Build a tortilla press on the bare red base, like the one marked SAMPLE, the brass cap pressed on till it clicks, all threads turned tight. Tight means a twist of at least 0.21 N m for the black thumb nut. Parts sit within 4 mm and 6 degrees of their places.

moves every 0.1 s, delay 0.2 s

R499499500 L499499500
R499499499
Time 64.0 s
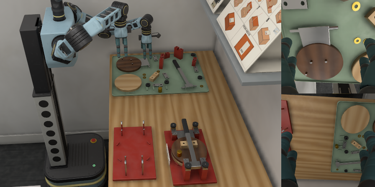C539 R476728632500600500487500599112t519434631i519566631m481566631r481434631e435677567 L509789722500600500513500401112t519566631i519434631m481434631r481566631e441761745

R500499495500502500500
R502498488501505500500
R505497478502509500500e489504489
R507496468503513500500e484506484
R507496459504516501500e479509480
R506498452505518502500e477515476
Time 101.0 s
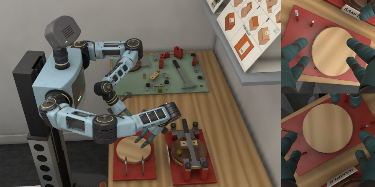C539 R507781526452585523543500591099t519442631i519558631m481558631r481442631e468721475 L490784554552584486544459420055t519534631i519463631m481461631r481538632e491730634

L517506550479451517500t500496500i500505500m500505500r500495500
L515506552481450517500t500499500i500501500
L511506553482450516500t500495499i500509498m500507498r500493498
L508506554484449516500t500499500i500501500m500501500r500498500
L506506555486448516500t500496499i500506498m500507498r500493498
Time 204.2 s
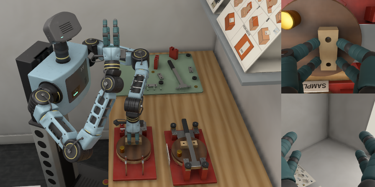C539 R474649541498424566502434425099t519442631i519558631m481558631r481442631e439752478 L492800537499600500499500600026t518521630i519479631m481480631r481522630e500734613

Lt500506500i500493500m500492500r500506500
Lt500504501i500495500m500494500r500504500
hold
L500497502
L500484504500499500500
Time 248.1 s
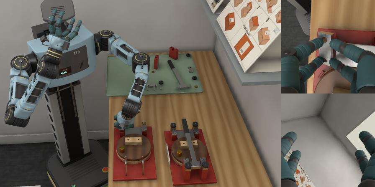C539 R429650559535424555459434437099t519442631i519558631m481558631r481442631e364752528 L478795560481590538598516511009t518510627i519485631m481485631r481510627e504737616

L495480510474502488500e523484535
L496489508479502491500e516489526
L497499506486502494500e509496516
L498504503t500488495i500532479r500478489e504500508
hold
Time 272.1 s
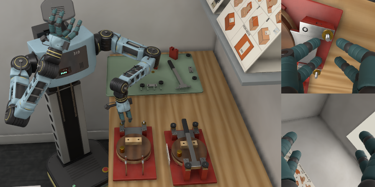C539 R429649560535425555459434437099t519442631i519558631m481558631r481442631e364752528 L481796570510599503470500595025t518520631i519479631m481480631r481520631e514743634

L507489513500496500500
L516486526499492500500
L526490542499487500500
L534496555499483500500
L537499562500481501500
L537500564500480501500
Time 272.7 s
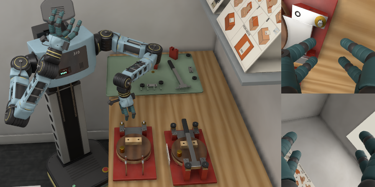C539 R429650559535425555459434437099t519442631i519558631m481558631r481442631e364752528 L487793580509600503459501591039t518527631i519473631m481473631r481527631e519741649

L536500564501480501500
L534500565501480500500
L533499565501481500500
L532499566501481500500
L531500567501481501500
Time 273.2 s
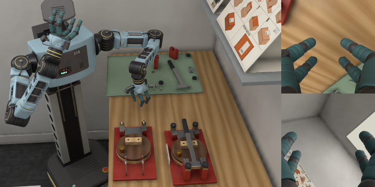C539 R429649560536425555459434437099t519442631i519558631m481558631r481442631e364752528 L503793608507600504434501575039t518527631i519473631m481472631r481527631e517736683

L531500567501480500500e461481563
L530500567501480500500e457483555
L528499567501480500500e454485549
L527499567501481500500e454487541
L526499568501481500500
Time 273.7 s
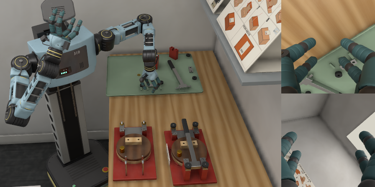C539 R429649560536425555459434437099t519442631i519558631m481558631r481442631e364752528 L517793637504600506415500553039t518527631i519473631m481472631r481527631e499728710

L525500568501480500500
L524500569501480500500
L523502568501480500500
L518509556501484499500
L511521535501490499500e492501503
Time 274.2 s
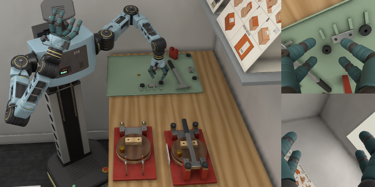C539 R429649560535425555459434437099t519442631i519558631m481558631r481442631e364752529 L529793667502600507403500525039t518527631i519473631m481472631r481527631e480722722

L504524516e500503500
L501517505e503504499
hold
hold
L498499500
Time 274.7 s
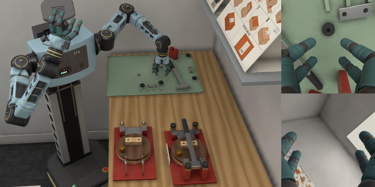C539 R429650560536425555459434437099t519442631i519558631m481558631r481442631e364752528 L533800679501600508401500514039t518527631i519473631m481472631r481527631e477723723

hold
hold
hold
L499499499
hold
hold
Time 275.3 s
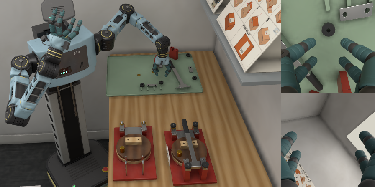C539 R429649560536425555459434437099t519442631i519558631m481558631r481442631e364752528 L533800679501600508401500514039t518527631i519473631m481472631r481527631e478723723

hold
L498511500
L498523500
L498530500
L498529501
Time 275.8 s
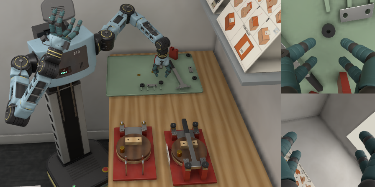C539 R429649560536425555459434437099t519442631i519558631m481558631r481442631e364752528 L532804678501600508401500514039t518527631i519473631m481472631r481527631e479723723

L498523501
L498516501t500496500i500505500m500505500r500495500
L498509500
Lt500496500m500505500r500495500
Lt500496500i500505500m500505500r500495500
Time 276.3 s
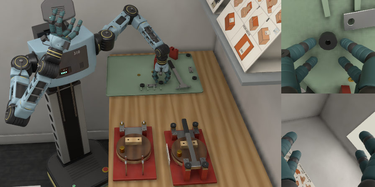C539 R429649560536425555459434437099t519442631i519558631m481558631r481442631e364752528 L532814679501600508401500514033t518525631i519476631m481475631r481524631e482724721

Lt500496500i500505500m500505500r500495500
Lt500496500m500505500r500495500
Lt500501500i500499500m500505500r500495500
Lm500505500r500495500
Lm500505500r500495500
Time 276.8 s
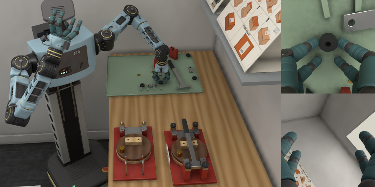C539 R429649560536425555459434437099t519442631i519558631m481558631r481442631e364752528 L532814678501600508401500514027t518521631i519478631m481482631r481517631e482724721

Lm500505500r500495500
Lm500505500r500495500
Lm500505500r500495500
Lm500505500r500495500
Lm500505500r500495500
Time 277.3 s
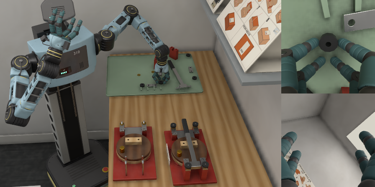C539 R429649560536425555459434437099t519442631i519558631m481558631r481442631e364752528 L532814679501600508401500514029t518523631i519478631m481489631r481510631e482724721

Lm500505500r500495500
Lt500492498i500513497m500511495r500489495
Lt500483494i500525490m500522486r500478486
Lt500477490i500533483m500530478r500470478
L499498500t500479491m500529479r500471479
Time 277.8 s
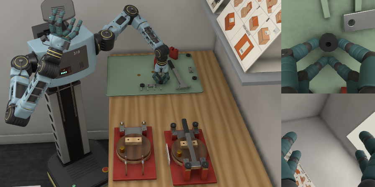C539 R429649560536425555459434437099t519442631i519558631m481558631r481442631e364752528 L532814679501600508401500514023t518520630i519481631m481494631r481505631e482724721

L499493499m500529480
L498485496500499500500i500532483
L495473488500498500500e496501502
L492461478500497500500e498501501
L490449469500496500500e502502499
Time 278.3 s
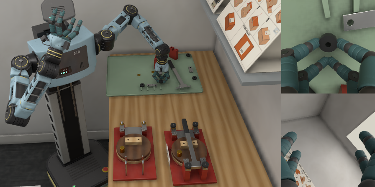C539 R429649560536425555459434437099t519442631i519558631m481558631r481442631e364752528 L532810677501600508401500513022t518519630i519481631m481495630r481505630e481724722

L488442463500496500500e508502496
L486442456500495500500e518503490
L484447450500494500500e529506483
L482459441500493500500
L480471435500492500500
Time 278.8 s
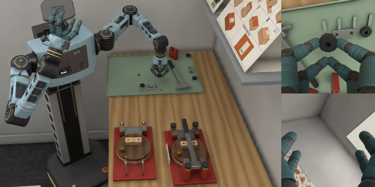C539 R429649560535425555459434437099t519442631i519558631m481558631r481442631e364753528 L527786660501600509400500506022t518519630i519481631m481495630r481505630e486725720

L478484430500491501500
L477493428500491501500
L477498426499491500500
L477500426499491500500
L476500426499491500500
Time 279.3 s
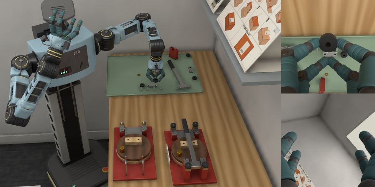C539 R429649560536425555459434437099t519442631i519558631m481558631r481442631e364752528 L519779630500600509400500493022t518519630i519481631m481495630r481505630e508730700

L476500426499491500500
L476499426499491500500e520512423
L477499426499490500500
L477499427499490499500
L477501430499491499500
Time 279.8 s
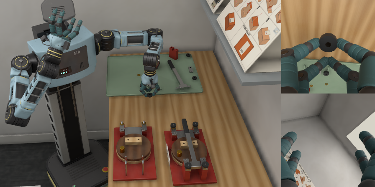C539 R429650560536425555459434437099t519442631i519558631m481558631r481442631e364753528 L510779597498600509402500479022t518519630i519481631m481495630r481505630e520736667

L481507444499493500500
L487514462
L493512480499498500500
L497507492
hold
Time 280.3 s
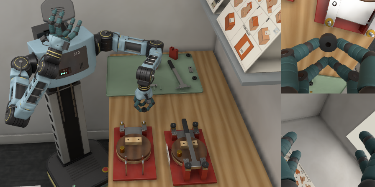C539 R429649559535424555459434437099t519442631i519558631m481558631r481442631e364753528 L503782575497599509405500470022t518519630i519481631m481495630r481505630e518739644

hold
L499500501499500499500
hold
hold
L500511501
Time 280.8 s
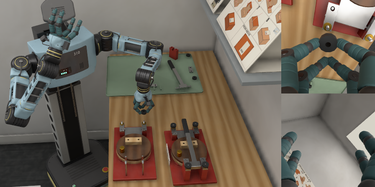C539 R429649560535425555459434437099t519442631i519558631m481558631r481442631e364753528 L503783574498600508405500470022t518519630i519481631m481495630r481505630e518739644

L500523501
L500530501
L500529501
L500522501
L499516501
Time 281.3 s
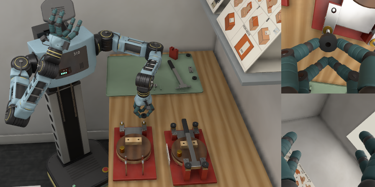C539 R429649560536425555459434437099t519442631i519558631m481558631r481442631e364753528 L504792574498600508405500470022t518519630i519481631m481495630r481505630e518743645

L499512501
L499510501
L499506501
hold
hold
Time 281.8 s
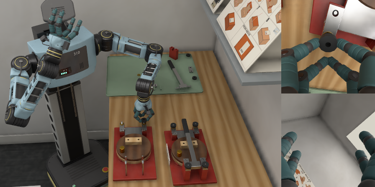C539 R429649560535425555459434437099t519442631i519558631m481558631r481442631e364753528 L504798574498600508405500470022t518519630i519481631m481495630r481505630e518745645

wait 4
L500500502
hold
Lt500481493i500533482
hold
hold
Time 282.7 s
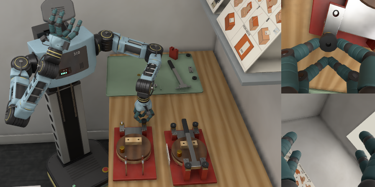C539 R429649559535425555459434437099t519442631i519558631m481558631r481442631e364753528 L504798574498600508405500470022t519519630i519481630m481495630r481505630e518745645

L502499501500523500500e500495498
L506499501500546500500t500479492m500530479r500470479
L508499500500562500500
L508499499500567500500
L507499497500568500500
L506499496500569500500e501494500
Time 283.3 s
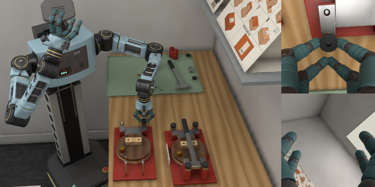C539 R429649560535425555459434437099t519442631i519558631m481558631r481442631e364752528 L506798574502600508403500523022t519519630i519482630m481495630r481505630e518743645

L505499494500569500500
L503499493500569500500
L501499492500569500500
L499499492500569500500
L497499492500569500500e500497499
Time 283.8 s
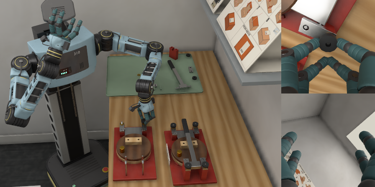C539 R429649559536425555459434437099t519442631i519558631m481558631r481442631e364752528 L509798571508600502471500596022t519519630i519481630m481495630r481505630e518742646

L495499493500569500500e500495498
L493499494500569500500
L492499495500569500500
L491499497500569500500i500534481
L490499499500569500500
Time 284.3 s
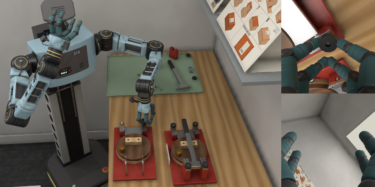C539 R429649559535424555459434437099t519442631i519558631m481558631r481442631e364752528 L508798567506600494568500573022t519519630i519481630m481495630r481505630e519740646

L489499501500569500500
L489499503500569500500e500497498
L490499505500569500500
L491499507500568500500t500484494i500526487m500524485r500476485
L492499508500568500500t500494498i500509497m500509496r500491496
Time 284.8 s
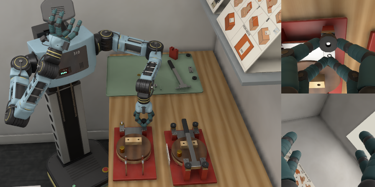C539 R429650559535425555459434437099t519442631i519558631m481558631r481442631e364752528 L504798565498600491597500477022t518519630i519481630m481495630r481505630e519740646

L493499510501569500500t500501500i500499500m500499500r500501500
L495499511501569500500t500503500i500497500m500497500r500503500e500497498
L497499510500561500500t500504500i500495500m500495500r500505500
L498499503500521500500t500510500i500489500m500482500r500519500
L499499497500475500500t500511500i500493500m500482500
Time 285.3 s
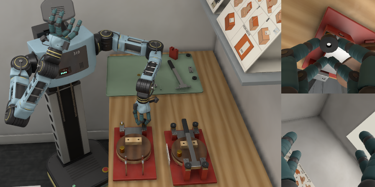C539 R429649560535425555459434437099t519442631i519558631m481558631r481442631e364753528 L501798569492600498529500404028t519523631i519479631m481492631r481507631e519740646

L501499492500443500500t500506500i500498500m500486500r500514500
L503499492500431500500t500498500r500507500e499501497
L507499495501428500500t500494500e500498500
L508499498501428499500
L509500502502428499500
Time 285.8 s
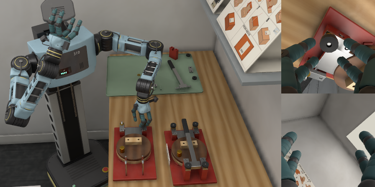C539 R429649560535425555459434437099t519442631i519558631m481558631r481442631e364752528 L502798567494600495571500429041t519530631i519473631m481474631r481526631e519740646

L507500505504428499500t500495500i500505500m500506500r500495500
L505500507504427500500t500489500i500510500m500510500
L502500508504427501500m500505500r500495500e499501497
L499500508503427501500t500496500i500504500m500505500r500495500e500498499
L498499507503428502500t500498500i500503500m500503500r500495500
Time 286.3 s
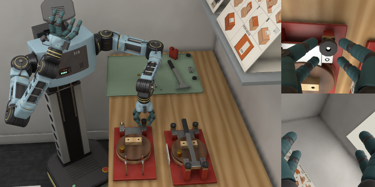C539 R429649560535425555459434437099t519442631i519558631m481558631r481442631e364752528 L505798568501600497595500532025t519520631i519479631m481480631r481523631e519741646

L498499504501428501500i500501500m500502500r500498500
L498499502500428501500t500494498i500508497m500508497r500492497
L498500501500427500500t500499500i500502500m500503499r500496499
L499500501500427500500t500496499i500507498m500508498r500491498
L499499501500428500500t500503501i500497501m500497501r500502501e499502497
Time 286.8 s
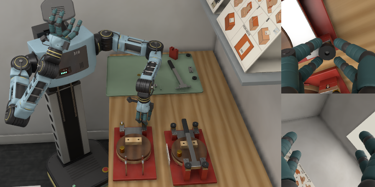C539 R429649560535425555459434437099t519442631i519558631m481558631r481442631e364752528 L505798570500600500514500599012t519514630i519486630m481486630r481516630e518741646

L500499501500428500500i500497502m500497502
L500499501500428500500t500503501i500495502m500495502
L500500501500427500500m500498501r500502501e500500500
L499500501500427500500i500499500
L499499501500427499500
